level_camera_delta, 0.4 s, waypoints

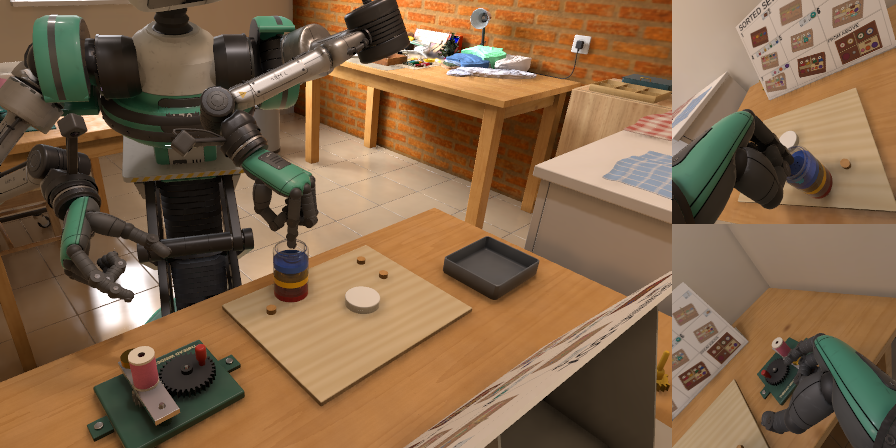R -236 366 541, 89 42 -17, -26 16 -95, 47, tips 15 5 124, 15 89 125, 6 44 74, -10 40 66, -22 39 60. L -54 377 652, 16 98 -14, -87 21 44, 0, tips 21 -45 80, 17 -48 125, 6 -44 74, -9 -40 66, -22 -39 59. Base. Camera 478, 2 47 88, 100 -4 0

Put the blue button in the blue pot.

R500500500i500501500m500500500r500500500l501500500 L500514500500500500500t501500501i500500500m500500501r500500500l500500500 B500500500
